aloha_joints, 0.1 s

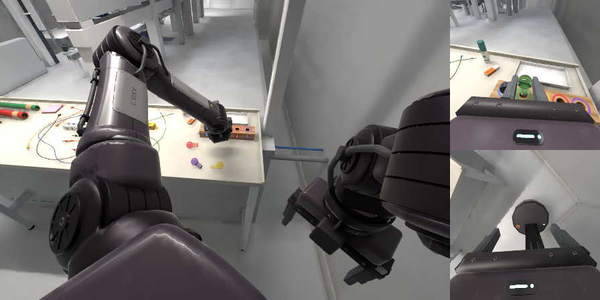R joints 146 6 -106 117 -52 45 -151, 303 55 242, 0 0 -100, 0 -100 0, 110. L joints -49 121 4 97 -30 -54 -11, 529 629 97, 53 76 -36, 81 -58 -2, 30. Torso joints 729. Camera 107 67 584, 46 55 -70, 77 -64 0
[-0.857, 2.116, 0.068, 1.694, -0.521, -0.942, -0.190, 0.28, 2.553, 0.104, -1.845, 2.047, -0.905, 0.780, -2.633, 1.00, 0.729]

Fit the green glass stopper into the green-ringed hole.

[-0.920, 2.129, 0.079, 1.683, -0.483, -1.019, -0.172, 0.00, 2.554, 0.105, -1.844, 2.049, -0.905, 0.780, -2.632, 1.00, 0.729]
